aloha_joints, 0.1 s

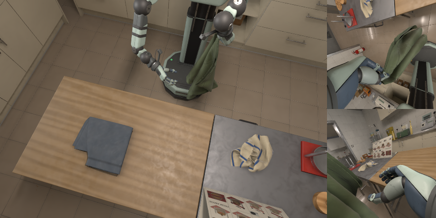R joints 85 21 12 62 -64 -7 9, 557 -73 157, -23 91 -34, 97 25 0, 52, tips 13 7 105, 17 71 106, 3 71 105, -11 71 102. L joints 138 -13 5 63 -19 -106 81, 464 97 436, -74 -25 -62, -21 -80 56, 0, tips 18 -38 104, 19 -46 107, 4 -32 102, -10 -38 102. Torso joints 835. Base. Camera 1171 -28 1142, -37 -6 -93, -23 97 3
[2.413, -0.219, 0.080, 1.095, -0.334, -1.852, 1.409, 0.00, 0.018, -0.038, 0.104, 0.019, -0.046, 0.107, 0.004, -0.032, 0.102, -0.010, -0.038, 0.102, 1.482, 0.359, 0.215, 1.081, -1.123, -0.130, 0.160, 0.64, 0.013, 0.007, 0.105, 0.017, 0.071, 0.106, 0.003, 0.071, 0.105, -0.011, 0.071, 0.102, 0.835, 0.000, 0.000, 0.000]

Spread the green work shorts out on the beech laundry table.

[2.415, -0.219, 0.080, 1.096, -0.334, -1.852, 1.409, 0.00, 0.020, -0.076, 0.075, 0.014, -0.014, 0.088, 0.005, -0.025, 0.097, -0.010, -0.039, 0.102, 1.466, 0.301, 0.246, 1.067, -1.072, -0.086, 0.166, 0.59, 0.013, 0.013, 0.105, 0.017, 0.068, 0.106, 0.003, 0.069, 0.105, -0.011, 0.071, 0.102, 0.835, 0.000, 0.000, 0.000]
